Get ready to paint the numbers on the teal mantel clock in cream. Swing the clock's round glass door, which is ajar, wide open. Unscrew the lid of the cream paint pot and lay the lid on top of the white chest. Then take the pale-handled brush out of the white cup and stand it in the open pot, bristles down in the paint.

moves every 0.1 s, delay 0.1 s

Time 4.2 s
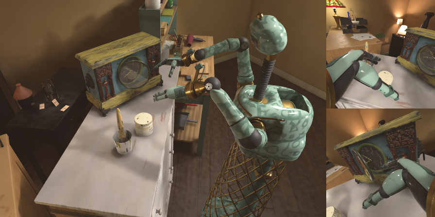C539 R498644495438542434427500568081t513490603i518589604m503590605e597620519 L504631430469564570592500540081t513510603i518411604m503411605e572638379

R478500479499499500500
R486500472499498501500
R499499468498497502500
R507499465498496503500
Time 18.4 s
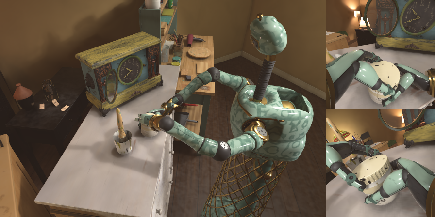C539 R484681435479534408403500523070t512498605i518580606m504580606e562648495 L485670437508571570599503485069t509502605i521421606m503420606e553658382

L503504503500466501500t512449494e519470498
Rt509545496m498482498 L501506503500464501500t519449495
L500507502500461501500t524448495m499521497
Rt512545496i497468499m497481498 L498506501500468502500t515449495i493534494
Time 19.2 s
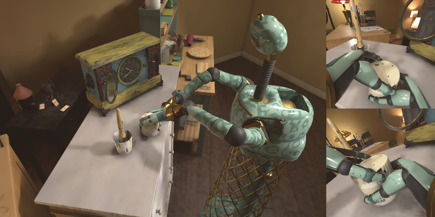C539 R485681436479534408403499522069t513497605i517579607m504579606e561648495 L485670437459571558584504554070t510502605i522420605m503420606e562641385

L501501501497493499500t494458496i496531497m502517497
L501501502493484495500t492466498i497527498m502515498
R500501500 L501501503489475491500t492471499i497524499m503513498
L501500503486467487500t492475500i497521500m502513499
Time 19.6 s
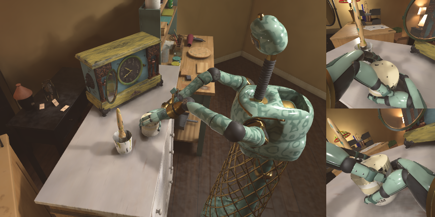C539 R484681435478534408403499523069t513497605i517579607m503579606e561648495 L485670437456577547574502567070t505502604i522420605m503419606e560636395

L502501505489462488500t494478501i497519501m502512499
L504501505494460495500t499480502i497517501m501512499
L505502504497464500500t505483503m500512499
L505503504497471501500t509485503i495516500m498515498
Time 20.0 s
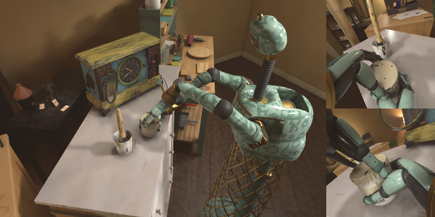C539 R484681435479532408402498522070t515496605i518578607m504579606e561648494 L484669437454587517535501594069t493500602i524420605m507417606e555635415

R502501500 L506502504498481501500t503484502m498514498
Lt500483502m498513499
Lt497484501i495516501m499512499
hold
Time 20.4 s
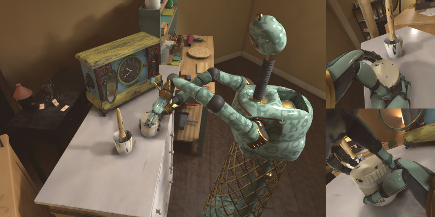C539 R484681436478533408403499523070t515496605i517578607m503579606e562648494 L484670437450587501507503600072t503502604i524420605m506417606e553640427

Rt503548496i500472500 Lt496485501i496516501m500511499
Lt498493501i498508501m500505500
R503501500 Lt500501500i501500500m499500500
L504500502500501500500t500502500i500499500m500499500
L504500502500502500500t500502499i500498500m500498500
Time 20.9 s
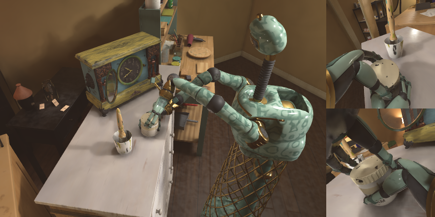C539 R484681436478534408403499523070t514496605i517579607m503579606e562647494 L484670437450587501507503600074t503504604i525418605m506416606e553640427

L504500501499508500500t499503499i499498500m500498500
L504500500499517500500t502508497i498491498m499492498
Rt502547496m500485499 L503499498500529500500t505513495i496488496m498490496
L503500497500539500500t507509496i495489495
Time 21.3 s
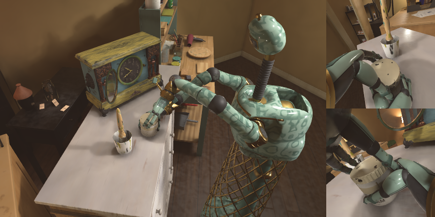C539 R483681436478534408403500523070t514497605i517579607m503579606e562647494 L484670438451587510527503596081t505509603i524410603m506410605e556635415

L503500497500544500500t505506497i495497498m498497498
L502500498500546500500t499505497i496501500m499501500
L501500499500546500500t496504497i498503501
L499500500500546500500t499502499
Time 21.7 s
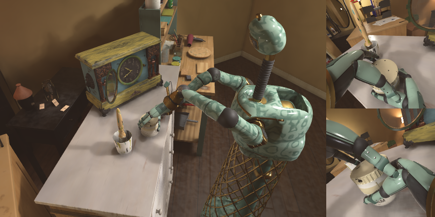C539 R484681435478534409403500524070t514497605i517579607m503579607e562647494 L485670437469587539581503559081t514516600i518404601m504405602e559638393

Rt501547495i500470499 L498500500500546500500t499499500
L498500500500545500500t498498501
L499500501500539501500t499498501
L500500502500531501500t500500501
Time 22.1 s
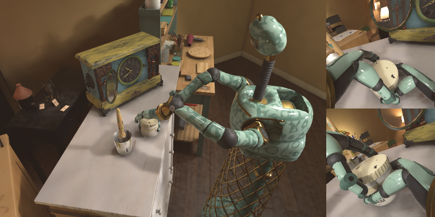C539 R484681435478534409403500524069t514497605i517579607m503579607e562647494 L485669437497587550600502501081t512516600i518406601m503405602e556647387

L502501503500520501500
L503501502500509501500
hold
hold
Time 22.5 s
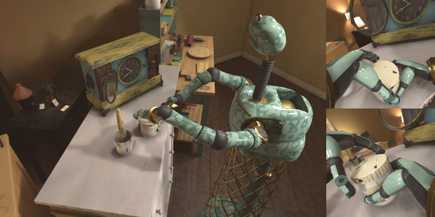C539 R483681436478534409403500524069t514498605i517579606m503579607e562647494 L484670437512586549595503470081t512516600i518406601m504405602e550652391

hold
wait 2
Rt500546495m500484498 L504501501
hold
L504500501
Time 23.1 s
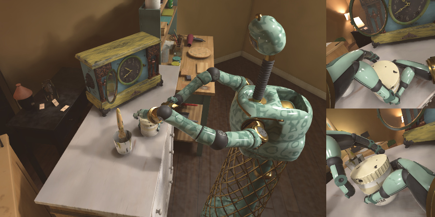C539 R483681435478534409403500523069t513498605i517579606m503579607e562647494 L484670437512587549595504469081t512516600i518406601m504405602e551652390

hold
hold
L504499499t500495503i500503503m500505503
L504499497t500487504i500510504m500512503
L503499498t500487504i500511504m500512502
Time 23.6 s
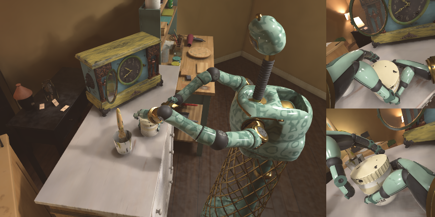C539 R484681435478534409403500523069t513498605i517579606m503579607e562647494 L485669437512587549595503470081t512516601i518406601m504406603e551652390

Lt500488502i500511502m500511500
Lt500495501i500508501m500501500
Lt500506498i500502500m500501500
Lt501501500i500506502m500504501
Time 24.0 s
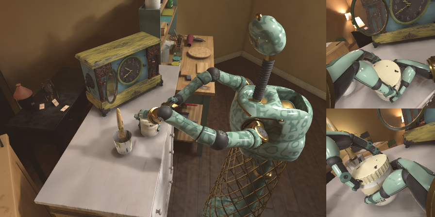C539 R484681435478534409403500523069t513498605i517579606m503579607e562647494 L484669436512587549595504470076t512504604i518417605m504416605e551652390

L504500501500498500500t501490501i500511502m500507500
L504500501499489500500t501483502i499516502m500509500
L505501501499478500500
L507500501500466500500t501479503i499521500m500514500
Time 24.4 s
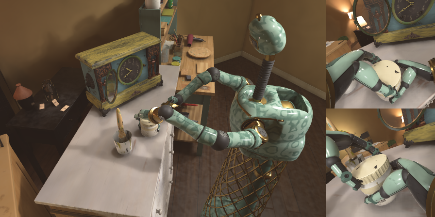C539 R484681435478534409403500523069t513498605i518579607m503579607e562647494 L484669436506587549598503481073t513504604i518418606m504418605e554650387

L507500502500458499500
L507501503500455499500
L506501503500454500500
Rt502546496 L505501503500453500500
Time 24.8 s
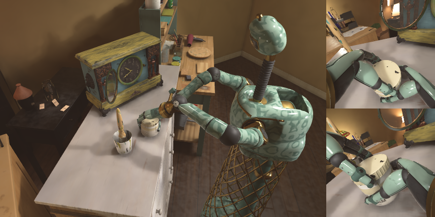C539 R484681435478534409403500523069t512497605i518579607m504579607e562647494 L485669436477587544590503543073t513504605i518419605m504418605e560638392

L504501504500453500500
L504501504499453500500
L503501504499454500500
L503501504500462501500i499518500m499511499
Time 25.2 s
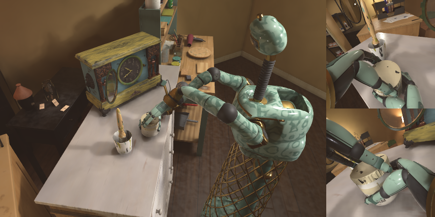C539 R484681435478534408403500523069t512497605i518579607m504579607e562647494 L485669436455587522548503588074t514506605i518420605m504419606e558633409

Rt503546496 L503501504500472501500
L504501502499484500500
hold
Lt498477502
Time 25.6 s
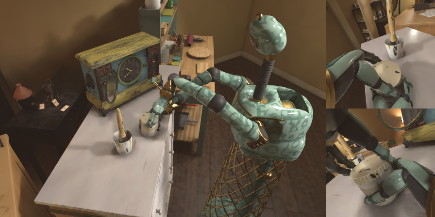C539 R484681436478534408403500523069t513497605i518579607m504579607e562647494 L485669436450587501507503600074t514506605i518420605m503420605e554639426

L503501501500500500500
hold
hold
L503500500t497478502m501511499
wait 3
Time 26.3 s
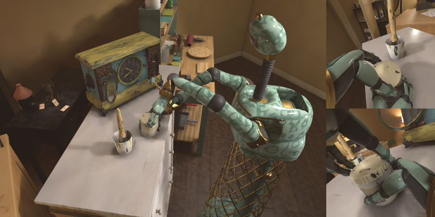C539 R484681436478534409403500524069t513497605i518579607m504579607e562647494 L485669436450587501506503600073t514506605i518421605m504420605e553639426

L503501501500501500500t497481502i500515500m500509499
Lt499492502i500506501m500504500
L504501501499502500500t500501500i500499500m500499500
L503501501499504500500t500502500i500498500m500498500
L503500500500512500500t499502499i500498500m500497500
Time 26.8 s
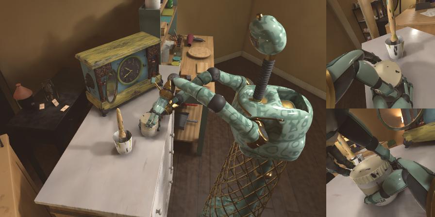C539 R484681436478534409403500524069t513497605i517579607m503579606e562647494 L485669436450587501508503600076t515507604i518419605m504419605e554639426

L502500499500522500500t499503499i500497500m500497500
L502500498500533501500t499509496i500488497m500488498
L502500497500541500500t499507496i500487495m500489497
L502500497500545500500t499504498i500492497
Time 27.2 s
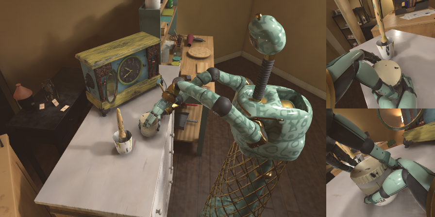C539 R484681436478534409403500524069t513497605i517579606m503579606e562647494 L485669436455587521547503588081t514513602i518410604m504411604e558633406

L501500498500546500500t500502499i500499499
L500500499500545500500m500499500
L499500500500545500500i500499499
L499500501500545500500t499500499i500498498
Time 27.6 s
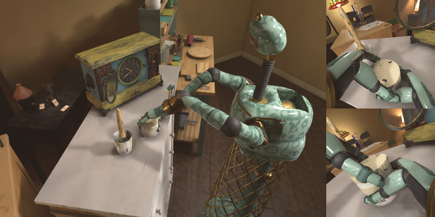C539 R484681435478534409403500523069t513497605i517579607m503579606e562647494 L485669436475587543589503545081t515516601i518408603m504405602e560639390

L499500501500543500500t498500500i500497498
L499500501500536501500t498500500
L500501502500528501500
Rt501545497i501471500m499484499 L503501503499516501500
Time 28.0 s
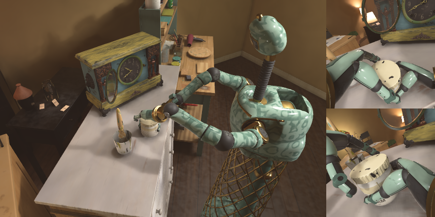C539 R484681435478534409403500523069t513497605i517579607m503579606e562647494 L484669436508586550598503478081t513516601i518409604m504405603e551651390

hold
L504500501
L503500500500500500500
hold
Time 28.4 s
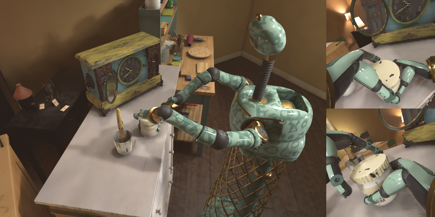C539 R484681435478534409403500524070t513497605i519579607m503579607e562647494 L484669436512587548595503470081t513516601i518409603m504405603e551651390

hold
Lt500496502i500506502m500505502
L504500501t500488504i500513502m500513503
Li500513501m500512502
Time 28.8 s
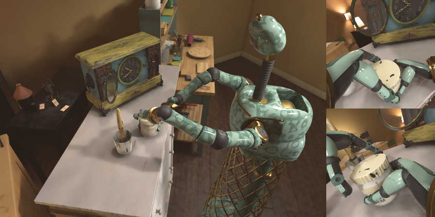C539 R484681435478534409403500524070t513497605i519579607m503579607e562647494 L484669436513587548595503469081t513512602i518414605m504410604e551651390

Lt500489502i500499500m500510501
Lm500505500
Lt500504499i500504501m500502500
L503500501t500493501i500517501m500506500
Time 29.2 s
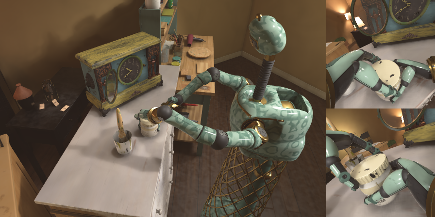C539 R484681435478534409403500524070t513496605i519579607m503579607e562647494 L484669436513587548595503469077t513505604i518414605m504417605e551651390

Lt500479502i499523501m500511500
Lt500472501i499522500m500511500
Lt501471501i499523498m500515499
Lt501468501
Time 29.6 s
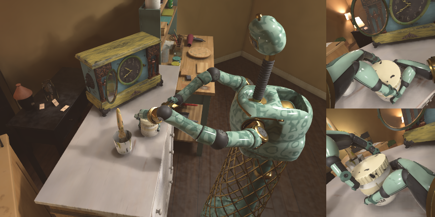C539 R484681435478534409403500524070t513496605i519579607m503579607e562647494 L484669436513587548595503469072t513504604i518420606m504419605e551651391

hold
hold
Lt501469501
Rt503545496i498471499 L504500501500498500500
L504500501500489500500
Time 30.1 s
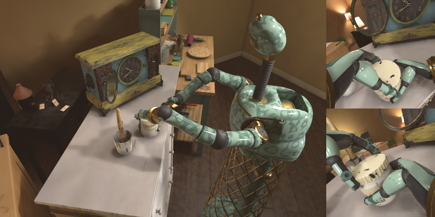C539 R484681435478534409403500523070t513496605i519579607m503579607e562647494 L484669436512587548595503470072t513504605i518420605m504419605e551651391

L505500500500478500500
L507500501500466500500
L507500502500457500500
L507500502500454500500
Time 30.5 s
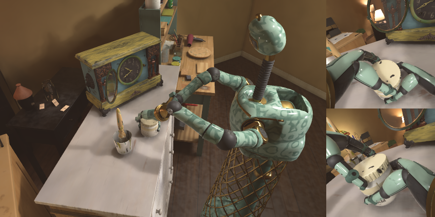C539 R484681435478534409403500523069t513496605i518578607m503579607e562647494 L485669436493587549600503509072t513504605i518419605m504419605e556647386

R503501502 L506500503500454500500
L505500504500454500500
Rt504546496 L504500504499453500500
L504499503499453500500
